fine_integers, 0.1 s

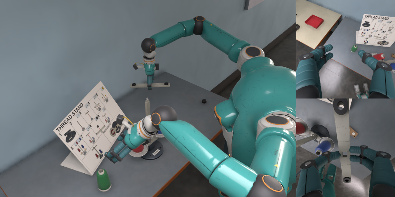R 508 -268 281, 1 0 -100, 8 -100 0, 18, tips 0 -20 129, 12 16 130, -12 16 130. L 541 301 434, 70 -14 -70, -19 -98 0, 64, tips 0 41 145, 12 -40 147, -12 -40 147. Base. Camera 324 874 1088, 14 -78 -61, -99 -13 -5
50793,-26774,28063,-31353,-1203,-188,1840,0,-1962,12905,1152,1573,13017,-1151,1602,13006,54140,30094,43405,28197,-2685,11751,6377,0,4091,14526,1151,-3990,14675,-1151,-4001,14674,0,0,0

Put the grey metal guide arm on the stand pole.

50912,-23952,32763,-31015,-5022,-75,396,0,-839,12295,1151,522,12493,-1152,702,12528,54154,30097,43396,28192,-2685,11753,6383,0,4112,14527,1151,-4022,14678,-1151,-4054,14675,2,-9,-1
